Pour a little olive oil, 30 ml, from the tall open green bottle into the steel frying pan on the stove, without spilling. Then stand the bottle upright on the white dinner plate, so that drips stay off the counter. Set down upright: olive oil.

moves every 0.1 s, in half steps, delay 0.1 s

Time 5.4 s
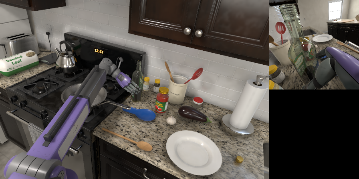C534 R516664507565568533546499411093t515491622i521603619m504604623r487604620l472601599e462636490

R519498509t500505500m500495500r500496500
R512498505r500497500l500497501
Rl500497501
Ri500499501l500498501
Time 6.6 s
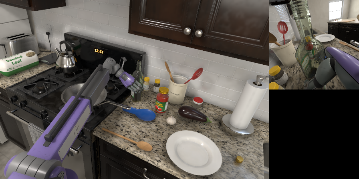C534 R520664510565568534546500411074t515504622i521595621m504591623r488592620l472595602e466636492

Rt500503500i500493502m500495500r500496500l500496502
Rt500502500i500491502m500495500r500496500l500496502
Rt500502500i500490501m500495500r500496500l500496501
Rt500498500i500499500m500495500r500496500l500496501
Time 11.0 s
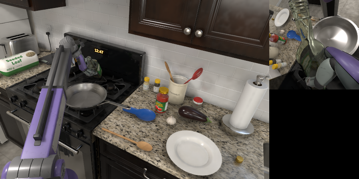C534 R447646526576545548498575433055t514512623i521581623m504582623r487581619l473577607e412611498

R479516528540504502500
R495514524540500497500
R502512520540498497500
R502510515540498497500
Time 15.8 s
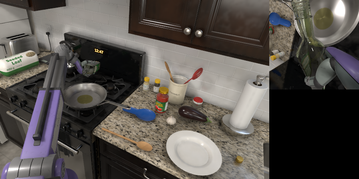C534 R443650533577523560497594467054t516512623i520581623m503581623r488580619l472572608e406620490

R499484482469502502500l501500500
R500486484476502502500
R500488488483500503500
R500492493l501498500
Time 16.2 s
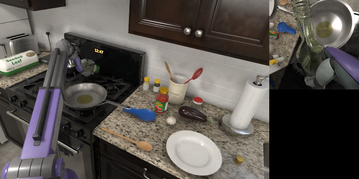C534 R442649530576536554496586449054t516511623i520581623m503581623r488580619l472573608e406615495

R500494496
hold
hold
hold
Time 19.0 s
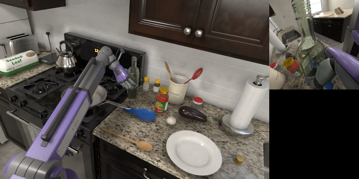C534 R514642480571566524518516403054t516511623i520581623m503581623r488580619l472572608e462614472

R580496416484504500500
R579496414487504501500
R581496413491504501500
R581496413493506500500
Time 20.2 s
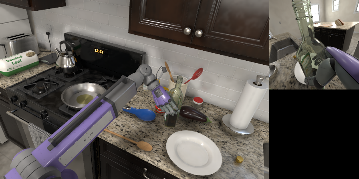C534 R564644428571570508509502400054t516511623i520581623m503580623r488580619l472572608e505618435

R575510414502506499500
R569512420500506500500
R563514426500506500500
R556516437500506500500
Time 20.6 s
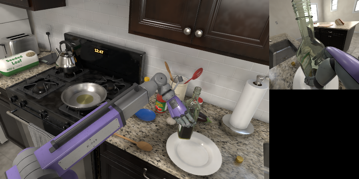C534 R580647411571570506505503400054t516511623i520581623m503580623r488580619l472572608e520620422

R548520447
R535524461
R522528473501502497500
R509530488
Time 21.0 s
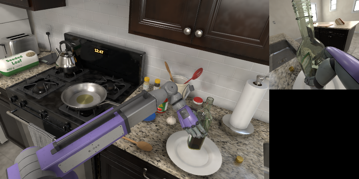C534 R589652401571570504503503400054t516511623i520581623m503580623r488580619l472572608e529624414

R501526495
R497512499
R496502500
hold
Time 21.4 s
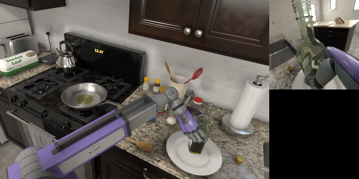C534 R590657400572569504502503400054t516511623i520581623m503580623r488580619l472572608e530629412

hold
hold
hold
hold
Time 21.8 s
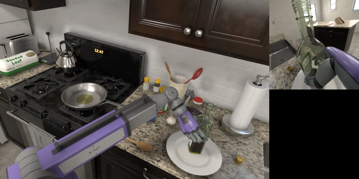C534 R590657400572569504502503400054t516511623i520581623m503580623r488580619l472572608e530629412

R495496503
hold
hold
hold
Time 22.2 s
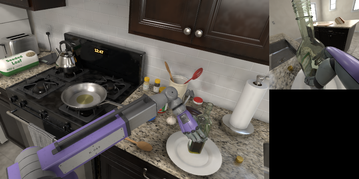C534 R590657401572569504502503400054t516511623i520581623m503580623r488580619l472572608e530629413

hold
R497500499
R496504500
R496506500
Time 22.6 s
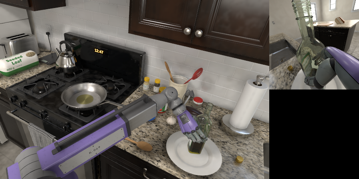C534 R590658401572569504502503400054t516511623i520581623m503580623r488580619l472572608e530629413

R497506499
R497508499
R497508499
R496508500
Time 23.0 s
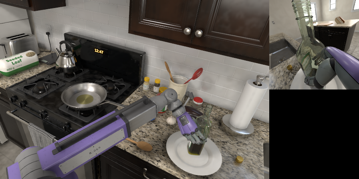C534 R590660401572569504502503400054t516511623i520581623m503580623r488580619l472572608e530632413

R497508499
R497508499
R497508499
R496506500
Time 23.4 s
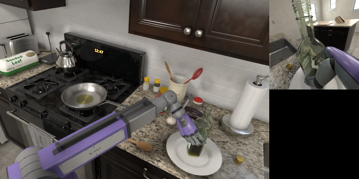C534 R590662400572569504502503400054t517511623i520581623m503580623r488580619l472572608e530634413

R497494499
R498494501
hold
hold
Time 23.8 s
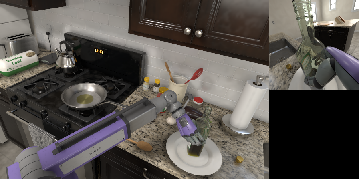C534 R590662401572569504502503400054t517511623i520581623m503580623r488579619l472571608e530634413

hold
hold
R497498499t500525495i500487499m501490498r500497500
Rt500502500i500499500m500499500r500499500
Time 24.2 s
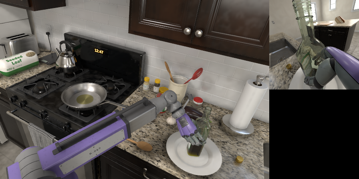C534 R590662401572569504502503400054t517511623i520581623m503580623r488579619l472571608e530634413

Rt500499500i500501500m500501500r500501500l500501500
hold
Rt500500499i500501500m500501500r500502500l500502500
Ri500501500m500501500l500502500
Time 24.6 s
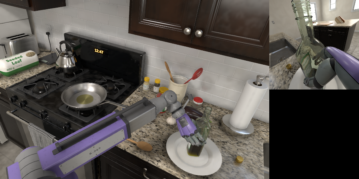C534 R590662401572569504502503400059t517508623i520583623m503582623r488580619l472572608e530634413

Rt500497499i500504500m500505500r500505500l500505500
Rt499494499i500507500m500507500r500508500l500510498
Rt498493499i500509499m500509499r500510500l500513497
Rt497492499i501509498m501509499r500511500l500515496
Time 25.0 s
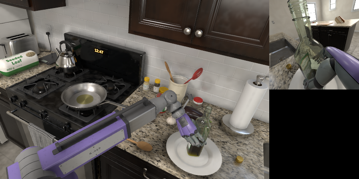C534 R590662401572569504502503400069t517504622i520589623m503588623r487587619l472580607e530634413

Rt497491499i501509498m501510500r500510500l501510497
Rt498491499i501508498m501509500r500508500l500510496
Rt499493499i500504499m500505500
Rt500496500i500501500m500501500r500501500l499505498
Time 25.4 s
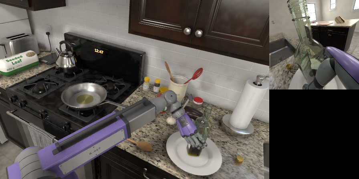C534 R590662401572569504502503400091t514493621i521599620m504600623r487599619l472595602e530634413

R495498499t500496500i500502499m500502500r500503500l500504498
R482498497t501494500i500504499m500505500r500503501l500505497
R469496495t501495500
R455492494t501499501r500501500
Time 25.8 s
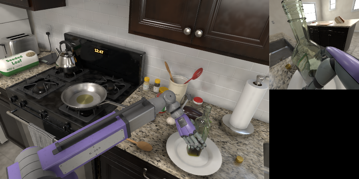C534 R588662400572569504502503400093t514486621i521602619m504603623r487603620l472601599e529634412

R443486494t501504501r500502499
R430480495
R426474497r500502500
R429468498t500501500
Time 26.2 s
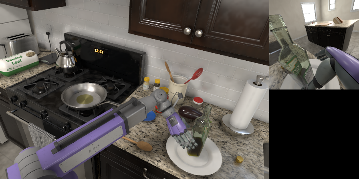C534 R575659399572569504503503400093t515489622i521603619m504605623r487605619l472602598e518632410

R439468499
R448466498
R458470499498500501500
R468474500
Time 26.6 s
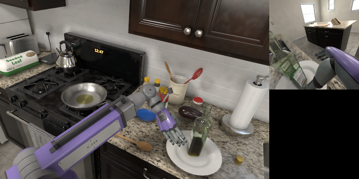C534 R564653398572569504503503400093t515490622i521603619m504605623r487606620l472602598e506627409

R477482500
R488490500
hold
hold
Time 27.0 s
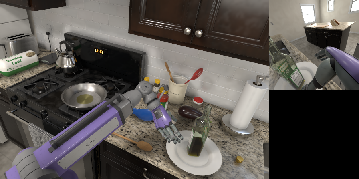C534 R560650398572569504502503400093t515490622i521603619m504605623r487606620l472602598e502624408

hold
hold
hold
hold
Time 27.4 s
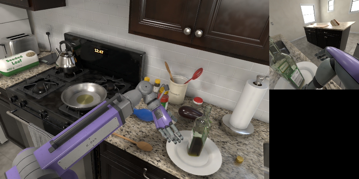C534 R560650398572569504502503400093t515490622i521603619m504605623r487606620l472602598e502624408

R500500500
hold
hold
hold
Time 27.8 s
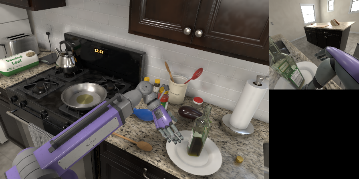C534 R560650398572569504502503400093t515490622i521603619m504605623r487606620l472602598e502624408

hold
hold
hold
hold
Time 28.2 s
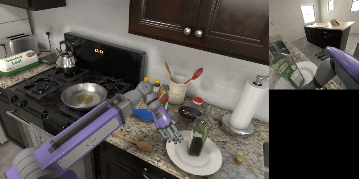C534 R560650398572569504502503400093t515490622i521603619m504605623r487606620l472602598e502624408

hold
hold
hold
hold
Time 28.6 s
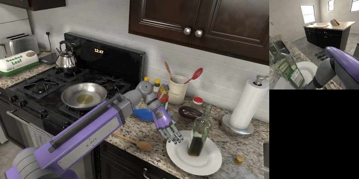C534 R560650398572569504502503400093t515490622i521603619m504605623r487606620l472602598e502624408

hold
hold
hold
hold
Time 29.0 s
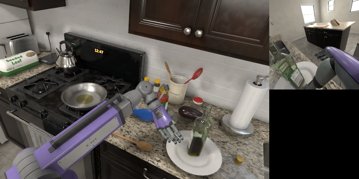C534 R560650398572569504502503400093t515490622i521603619m504605623r487606620l472602598e502624408

done
